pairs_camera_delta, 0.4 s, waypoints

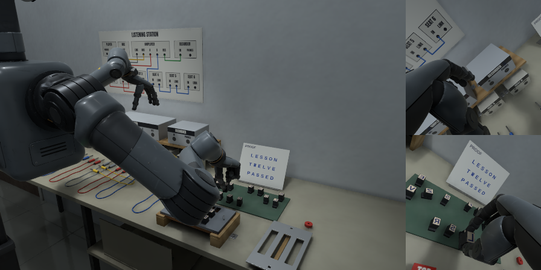R 86 177 1051, 8 94 34, 70 -30 65, 6, tips 17 30 124, 25 62 125, 6 44 68, -13 41 61. L -244 -129 1239, 1 95 31, -61 25 -75, 96, tips 17 13 122, 29 -106 123, 6 -107 125, -18 -107 121. Base. Camera 607, -1 -95 -31

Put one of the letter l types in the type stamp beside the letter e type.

R: position x=-86 y=+20 z=-54 rotation rx=-10.5 ry=+4.7 rz=-0.9 grip=-6 thumb thumb_x=+1 thumb_y=+7 thumb_z=-1 index index_x=-1 index_y=-6 index_z=-2 middle middle_x=+0 middle_y=+0 middle_z=+1 ring ring_x=+0 ring_y=+0 ring_z=+0 | L: position x=+0 y=+0 z=+1 rotation rx=+0.0 ry=-0.1 rz=+0.0 | base forward=+0 left=+0 turn_left=+0.0
